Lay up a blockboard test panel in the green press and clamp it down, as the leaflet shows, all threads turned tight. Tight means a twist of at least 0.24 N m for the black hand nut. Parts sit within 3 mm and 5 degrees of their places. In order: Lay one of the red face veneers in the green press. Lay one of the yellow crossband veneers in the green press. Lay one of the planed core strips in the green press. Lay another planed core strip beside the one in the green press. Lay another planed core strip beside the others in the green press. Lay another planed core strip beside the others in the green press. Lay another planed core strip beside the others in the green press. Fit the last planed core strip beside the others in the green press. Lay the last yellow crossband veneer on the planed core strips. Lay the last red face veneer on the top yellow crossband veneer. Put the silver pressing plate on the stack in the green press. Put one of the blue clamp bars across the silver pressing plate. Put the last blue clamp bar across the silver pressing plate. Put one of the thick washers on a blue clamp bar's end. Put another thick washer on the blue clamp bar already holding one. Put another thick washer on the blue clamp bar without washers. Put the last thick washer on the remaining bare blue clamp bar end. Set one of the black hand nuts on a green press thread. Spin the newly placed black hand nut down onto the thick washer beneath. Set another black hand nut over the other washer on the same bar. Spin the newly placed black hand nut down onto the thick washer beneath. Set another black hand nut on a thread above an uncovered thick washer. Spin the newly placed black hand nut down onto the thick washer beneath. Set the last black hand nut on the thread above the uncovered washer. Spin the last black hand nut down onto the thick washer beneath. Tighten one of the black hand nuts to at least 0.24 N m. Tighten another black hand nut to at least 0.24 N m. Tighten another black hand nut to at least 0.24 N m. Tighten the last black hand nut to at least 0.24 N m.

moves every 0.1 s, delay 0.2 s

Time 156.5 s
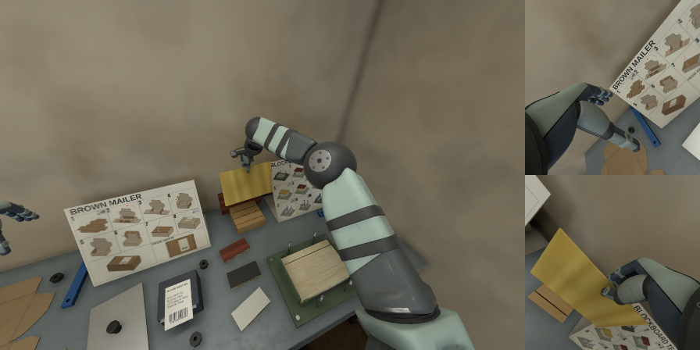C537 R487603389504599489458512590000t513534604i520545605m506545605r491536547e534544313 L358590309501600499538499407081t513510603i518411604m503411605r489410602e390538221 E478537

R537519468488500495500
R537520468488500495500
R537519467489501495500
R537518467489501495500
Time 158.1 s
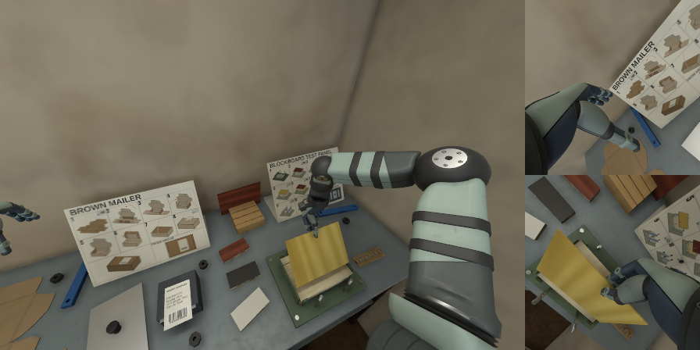C537 R546632336525575439470566569000t513534604i520544605m506545605r491536547e580544306 L358590309500600499538499407081t513510603i518411604m503411605r489410602e389538221 E478537

hold
hold
hold
hold
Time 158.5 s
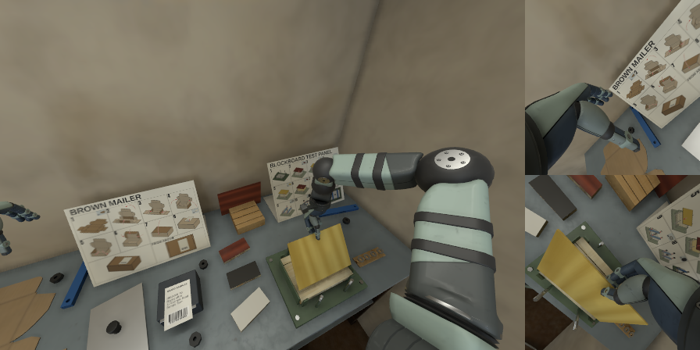C537 R547633335526574438471567568000t513534604i520544605m506545605r491536547e581544306 L358590309500600499538499407081t513510603i518411604m503411605r489410602e389538221 E478537

R499500500
hold
hold
hold
R500509497496500497500
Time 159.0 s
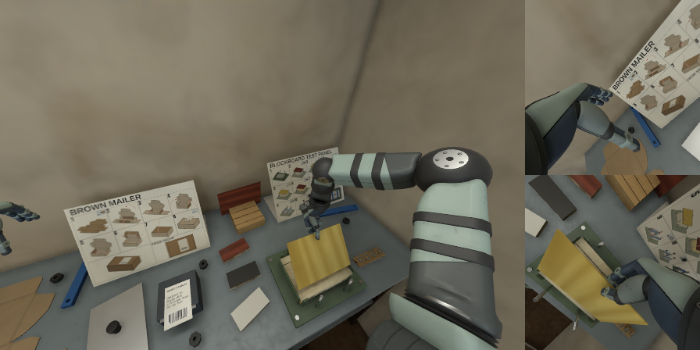C537 R547633335526574438471567568000t513534604i520544605m506545605r491536547e581544306 L358590309500600499538499407081t513510603i518411604m503411605r489410602e389538221 E478537

R499518496492500493500
R499519496493500494500
R500516496496500497500
R502514495498500499500
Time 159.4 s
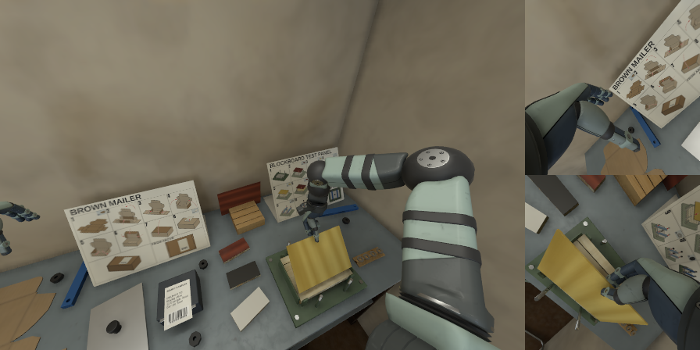C537 R546637335529569434475572564000t513534604i520544605m506545605r491536547e575546310 L358590309500600500538499407081t513510603i518411604m503411605r489410602e388538221 E478537

R503511495t502512496i498494498m499495498
R503506496t501504498i499498499m500498499
Rt500500499i500501500m500501500
R500500499t500500499
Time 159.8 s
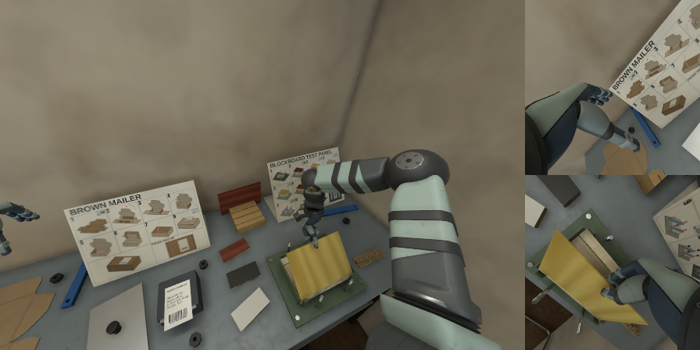C537 R547643332531565431477576561000t513534604i520544605m505545605r491536547e573549312 L358590309500600499538499407081t513510603i518411604m503411605r489410602e389538220 E478537

Rt501500500i500501500m500501500
Rt500499500i500501500m500501500
Rt500497500i500503500m500503500
Rt500495500i500506500m500505500r500499502
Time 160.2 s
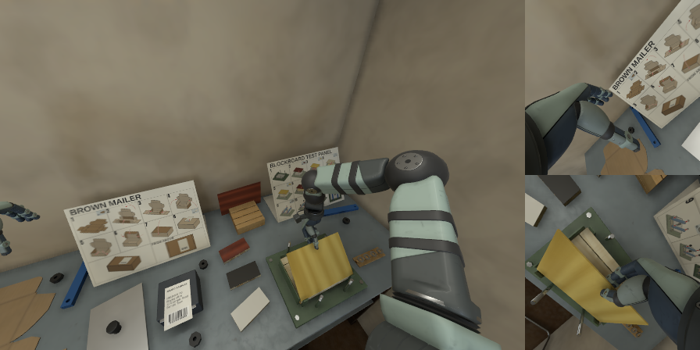C537 R547644332531565431477576561002t513532604i520546606m505546605r491536547e573549312 L358590309500600499538499407081t513510603i518411604m503411605r489410602e389538221 E478537

Rt500496500i500505500r500498505
Rr501498505
R500501501501500500500m500501500r501499505
R498506507504500503500r500500504
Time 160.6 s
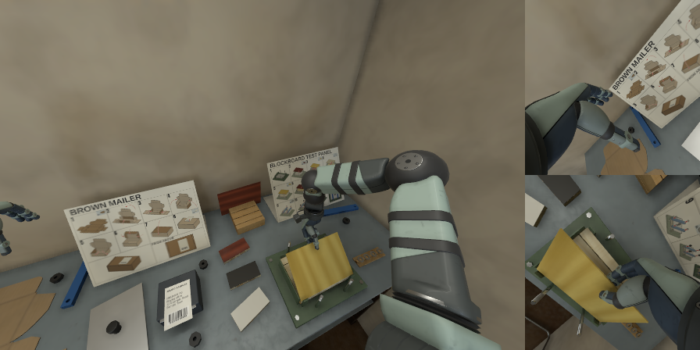C537 R547644332531565431477576561011t513528604i520551605m506551605r491535549e573549312 L358590309500600499538499407081t513510603i518411604m503411605r489410602e389538221 E478537

R495512513506499506500r500500503
R495520514505499505500
R496525513
R496528510
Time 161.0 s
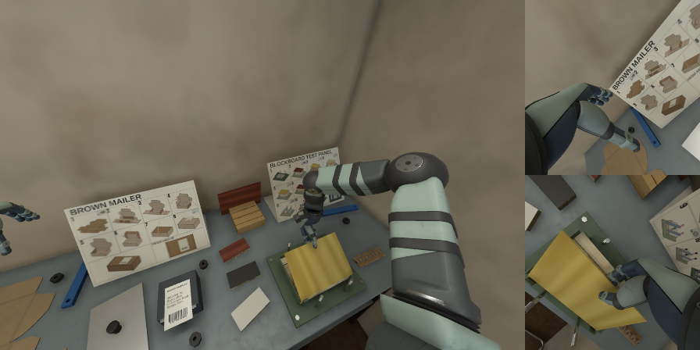C537 R546647336529570435473571565012t513527604i520552606m506552605r492534555e574551313 L358590309500600499538499407081t513510603i518411604m503411605r489410602e389538221 E478537

R496527507
R497516507
R497505508 L501499498
R496500508
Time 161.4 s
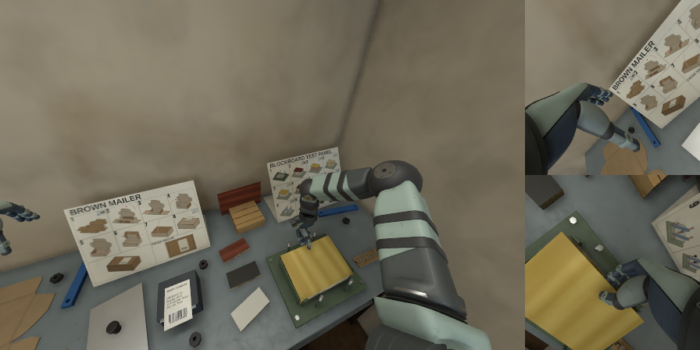C537 R544659341528571436472570566012t513527604i520552606m506552605r492534555e569558317 L358590309500600499538499407081t513510603i518411604m503411605r489410602e389538221 E478537

R496500508
R498500505
hold
hold
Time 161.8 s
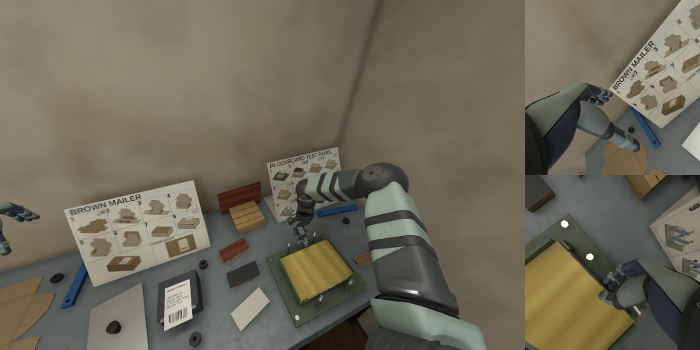C537 R542661345528572436472570566012t513527604i520552606m506552605r492534555e565560319 L358590309500600500538499407081t513510603i518411604m503411605r489410602e389538221 E478537

hold
hold
hold
R500489499
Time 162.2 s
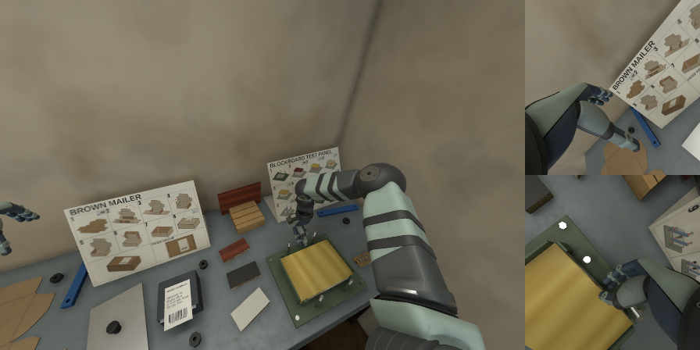C537 R542661345528572436472570566012t513527604i520552606m506552605r492534555e565560319 L358590309500600499538499407081t513510603i518411604m503411605r489410602e389538221 E478537

R499478501501500500500t500498500i500502500m500502500
R492473506505500502500e502488496
R482472513508499504500e500489496
R474476521511499505500
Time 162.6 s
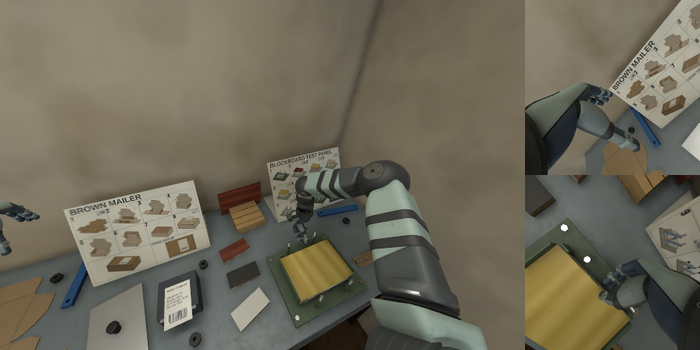C537 R541656346528572437472569566013t513527604i520552605m506552605r492534555e565557318 L358590309500600499538499407081t513510603i518411604m503411605r489410602e389538220 E478537

R467481527513499506500
R465485529515499506500
R465487529516499507500
R467489527516499508500
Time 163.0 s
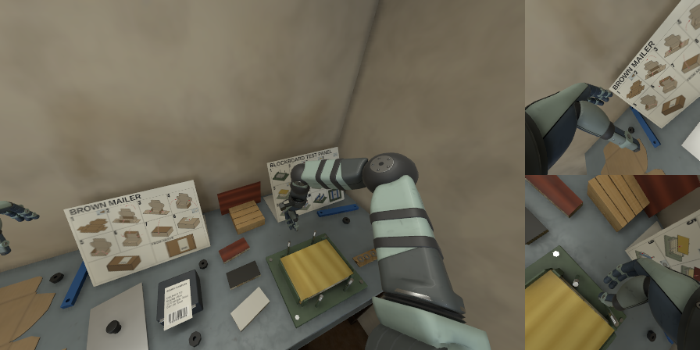C537 R532647354523582447467558575016t513525604i520554606m506554605r492534555e564553317 L358589309500600500538499407081t513510603i518411604m503411605r489410602e389538221 E478537

R469490525516500507500
R469490525516500507500
R469490525516499508500
R469490525516499508500
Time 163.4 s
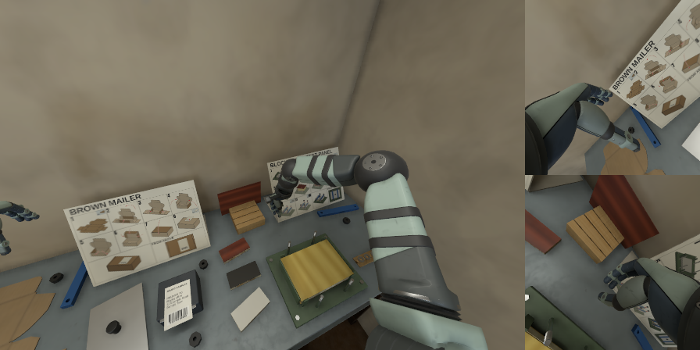C537 R514641369513595471461532586016t513525604i520554606m506554605r492534555e560552317 L358589309500600499538499407081t513510603i518411604m503411605r489410602e389538221 E478537

R469490526517499508500
R468491526517499508500
R467490527516499508500e483514506
R466490528515499507500e479517506
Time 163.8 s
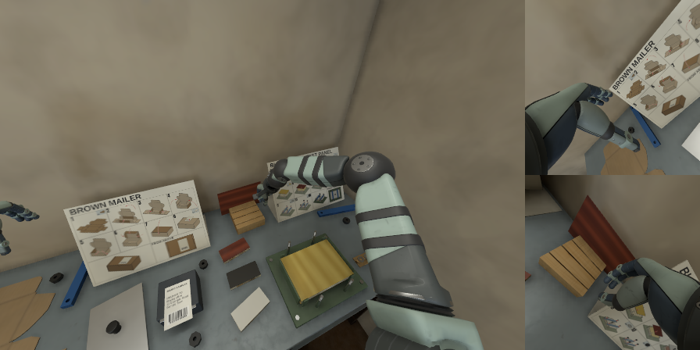C537 R500637382502600496457505590016t513525604i520554606m506554605r492534555e555554318 L358590309500600499538499407081t513510603i518411604m503411605r489410602e389538221 E478537

R466490528515499507500
R467490527514499506500
R471490524511499505500
R479493516507500504500
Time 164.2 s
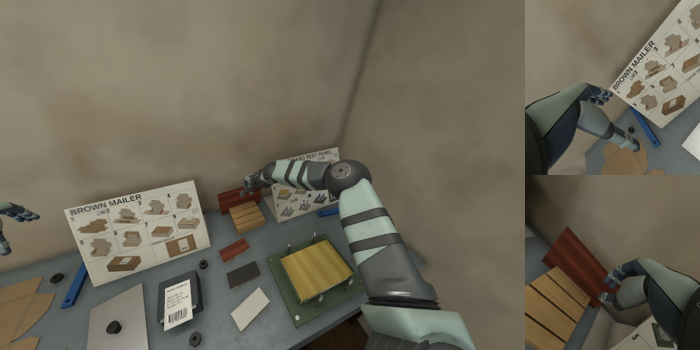C537 R486634394492598516457482589016t513525604i520554606m506554605r492534555e546560321 L358590309500600499538499407081t513510603i518411604m503411605r489410602e389538221 E478537

R488496509504500503500
R495497505503500502500
R499498502
hold
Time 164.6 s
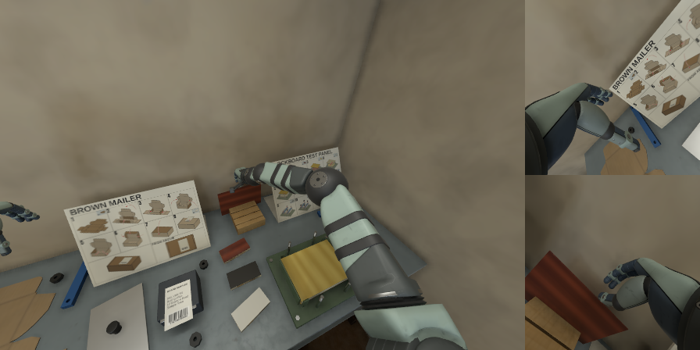C537 R474630404485594530458467585016t513525604i520554606m506554605r492534555e537565321 L358590309500600499538499407081t513510603i518411604m503411605r489410602e389538220 E478537

hold
hold
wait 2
R503499499
hold
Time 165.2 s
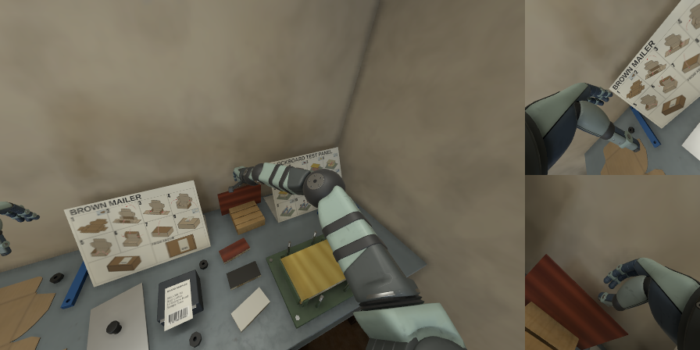C537 R473630405485594531459466584016t513525604i520554606m506554605r492534555e536566321 L358590309500600499538499407081t513510603i518411604m503411605r489410602e389538220 E478537

hold
hold
R504510499
R507520500500501499500
R506521500
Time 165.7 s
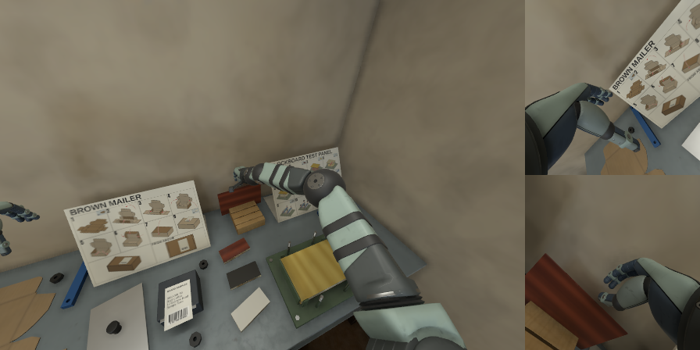C537 R473630405485594531459466584016t513525604i520554606m506554605r492534555e536566321 L358590309500600499538499407081t513510603i518411604m503411605r489410602e389538220 E478537

R503518500
R502516499
R502514498
R502508498
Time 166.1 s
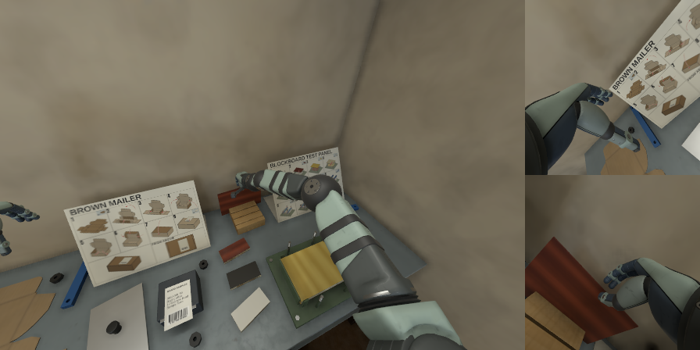C537 R475639405486594531459466585016t513525604i520554606m506554605r492534555e536571321 L358590309500600499538499407081t513510603i518411604m503411605r489410602e389538220 E478537

hold
hold
R502499499t500501500i500497500m500499500
Rt500504500i500494500m500495500
hold
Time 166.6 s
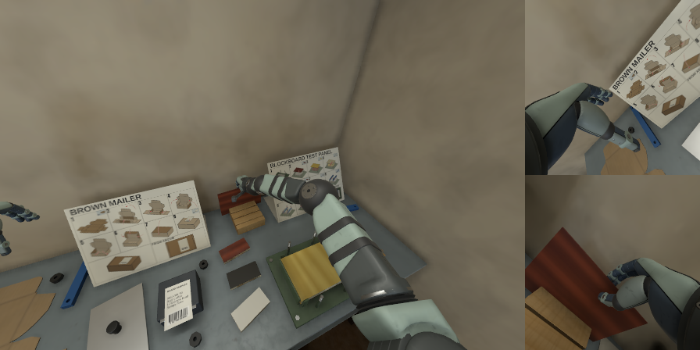C537 R475643405486594531459466585016t513525604i520554606m506554605r492534555e535574321 L358590309500600499538499407081t513510603i518411604m503411605r489410602e389538220 E478537

Rt500504500i500494499m500495500
Rt500504500i500494500m500495500
Ri500495500m500495500
Rt500504500i499495500m500495500
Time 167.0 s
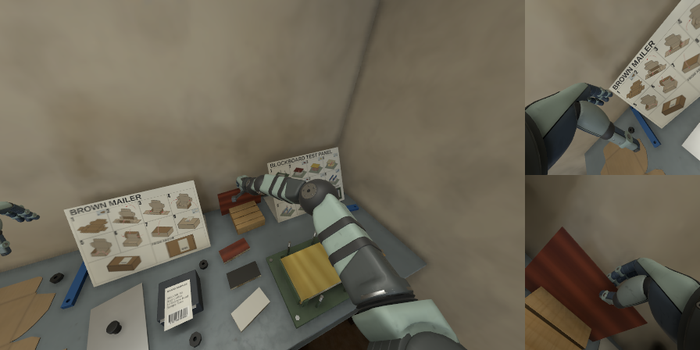C537 R475643405486594531459466585006t513529604i520547605m506549605r492534555e535574321 L358590309500600499538499407081t513510603i518411604m503411605r489410602e389538220 E478537

Rt500504500m500496500
Rt500504499i499496499m499499499
Rt501511496i498494497m499497497r500500498
Rt502516493i498492496m499495496
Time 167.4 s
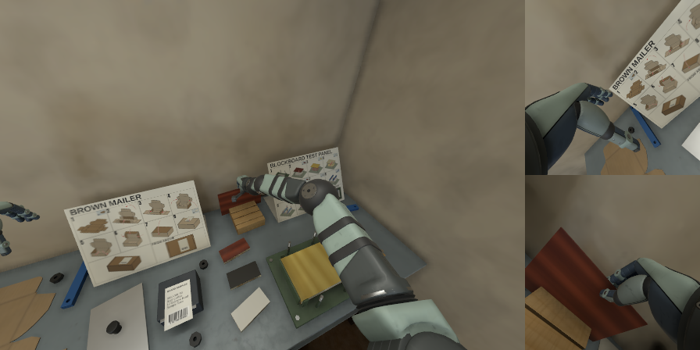C537 R475643405486594531459466585000t513531605i520544606m506543606r492534555e535574321 L358590309500600499538499407081t513510603i518411604m503411605r489410602e389538221 E478537

Rr500500497
Ri498491497m500494497
Rt501514495r500500498
Rr500500498
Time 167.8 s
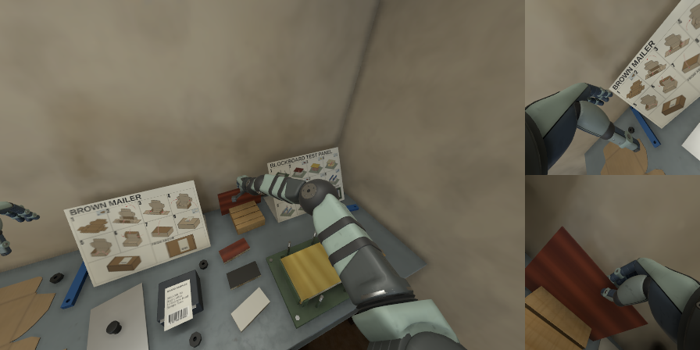C537 R475643405486594531459466585000t513533604i521543605m505544604r492534552e535574321 L358590309500600499538499407081t513510603i518411604m503411605r489410602e389538220 E478537

hold
Rm499495498r500500498
R501496499498500500500
R501492500495500498500t502516494r500501498
R501485501491500495500
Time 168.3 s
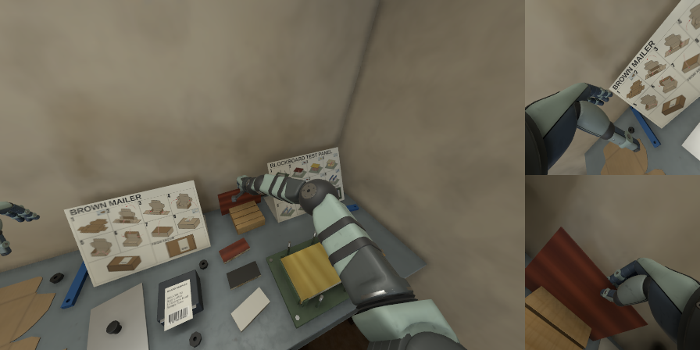C537 R475643405486594531459466585000t513532604i521543606m505543604r492534550e535574321 L358590309500600499538499407081t513510603i518411604m503411605r489410602e389538221 E478537

R500479500487500493500
R500471499487500494500
R501463497489500496500r500501499
R504458492492501497500e478494491
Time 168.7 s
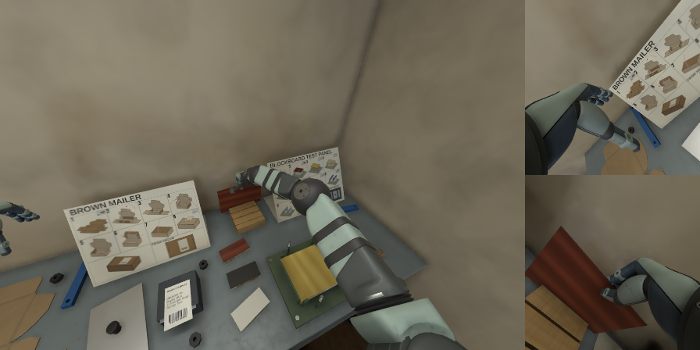C537 R475638406493598517457481589000t513533604i521542606m505543604r492535548e528572319 L358590309500600499538499407081t513510603i518411604m503411605r489410602e389538220 E478537

R508459482494501497500e502472497
R515470472495501498500e527462503
R520484463495500498500e542465505
R524494458494500497500e542471502
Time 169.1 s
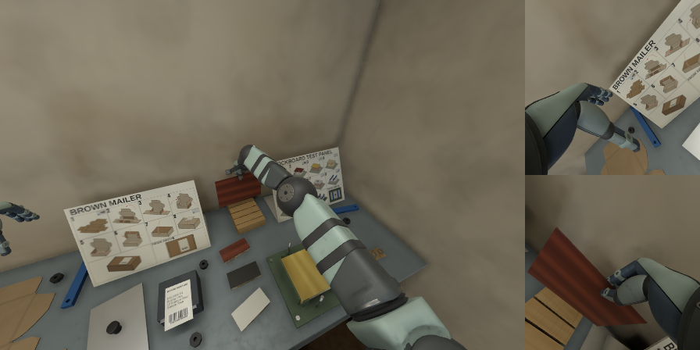C537 R476621402498600504457496590000t513533604i521542606m505543605r492536547e523565316 L358590309501600499538499407081t513510603i518411604m503411605r489410602e390538220 E478537

R528499457493500496500
R531501458492500496500
R534501459491501496500
R537501461491501496500
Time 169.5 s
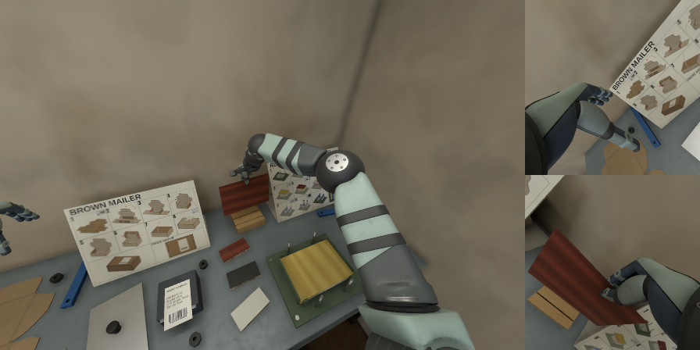C537 R485616385503600496457505590000t513533604i521542606m505543605r492536547e542551317 L358590309500600499538499407081t513510603i518411604m503411605r489410602e389538220 E478537

R539502462490501496500
R540502463490501496500e532497493
R539502464490501496500e532500493
R539502464490501496500
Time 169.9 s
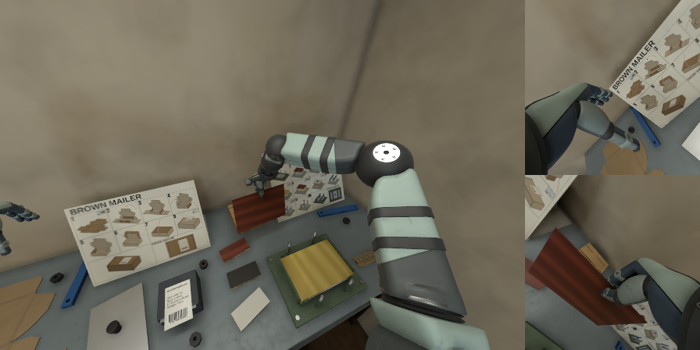C537 R501616368509598483459519589000t513533604i521542606m505543605r492536547e560545314 L358590309501600499538499407081t513510603i518411604m503411605r489410602e389538221 E478537

R539502463490501496500
R538501463490500496500
R538501463490500496500i497491496m500496498r500501499e525496485
R539501463490501496500e522490481
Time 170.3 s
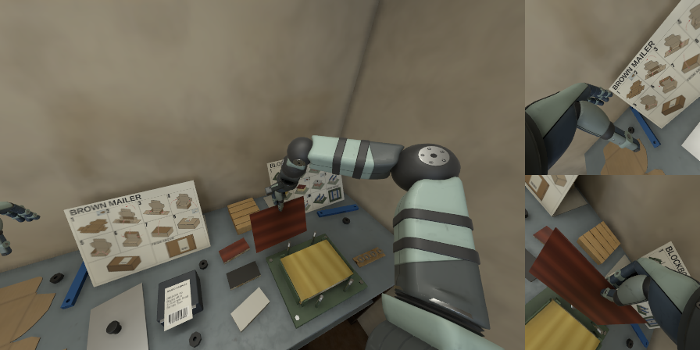C537 R518617351514594470461533586000t513533604i521542606m505543605r492536547e575545309 L358590309500600499538499407081t513510603i518411604m503411605r489410602e389538221 E478537

R539501463490501496500e522490479
R538501463491501496500e521493478
R539501464491501496500e523499479
R536500470492500496500e520500482
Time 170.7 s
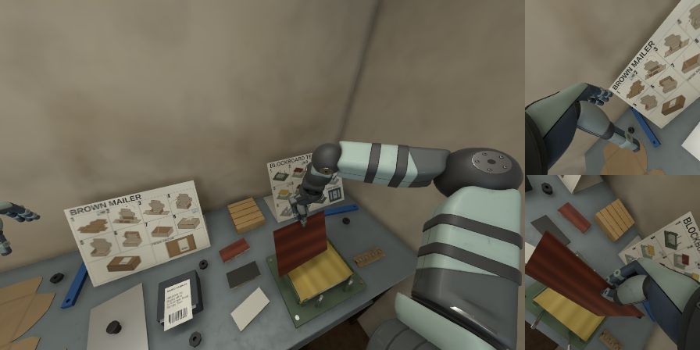C537 R535617335519588457464547580000t512533604i522540605m505544605r492537546e587542301 L358590309500600499538499407081t513510603i518411604m503411605r489410602e389538221 E478537

R528500484494500497500e510498488
R516502503495500498500e495496501
R499506524494500497500
R489514533494500497500
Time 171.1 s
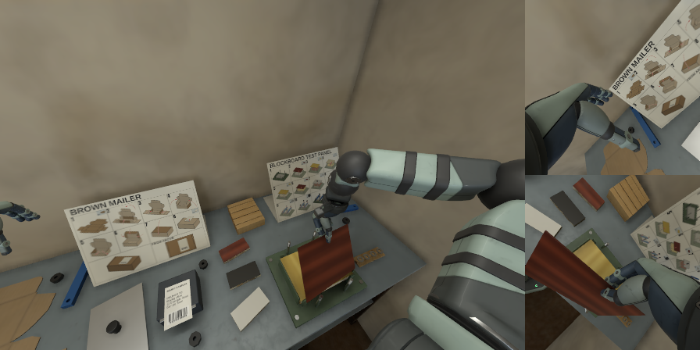C537 R549617323523582448467557575000t512533604i522540605m505544605r492537546e596541292 L358590309500600500538499407081t513510603i518411604m503411605r489410602e389538221 E478537

R488526527495500498500
R493530516497500498500
R498524506499500499500
R501515500499501500500i496493497m499494498
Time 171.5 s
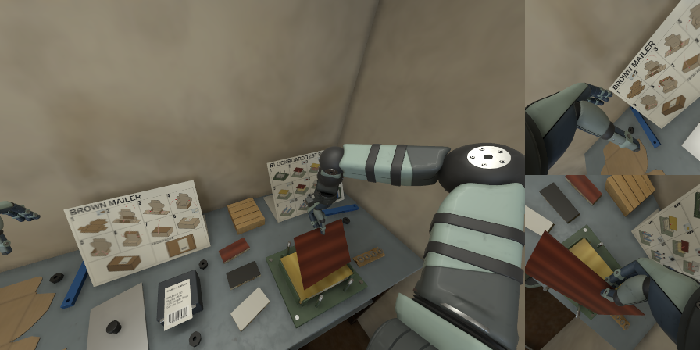C537 R548624334526576440469565569000t512533604i522540605m505544605r492537546e584540302 L358590309500600499538499407081t513510603i518411604m503411605r489410602e389538221 E478537

R502508498t503516494
R501504499
hold
hold
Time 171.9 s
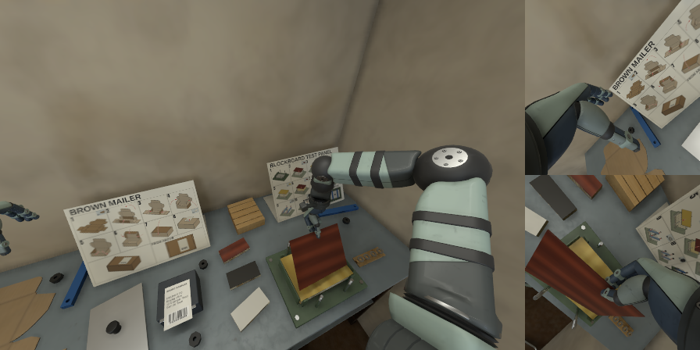C537 R547632336527574438471567568000t512533604i521541605m505544605r492537546e580543306 L358589309500600500538500407081t513510603i518411604m503411605r489410602e389538221 E478537

hold
hold
hold
hold
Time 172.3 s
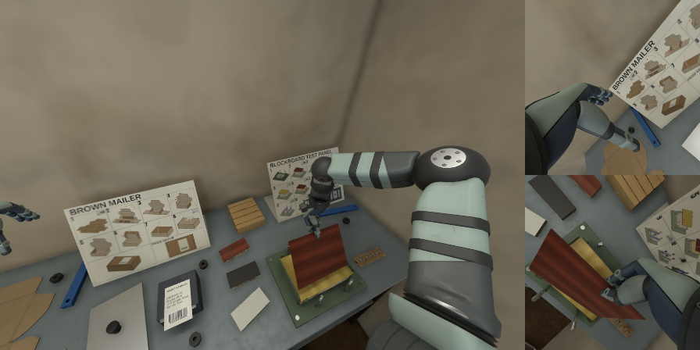C537 R547633336527574438471567568000t512533604i520541605m505544605r492537546e580544306 L358590309500600499538499407081t513510603i518411604m503411605r489410602e389538221 E478537

R499499499
hold
hold
hold
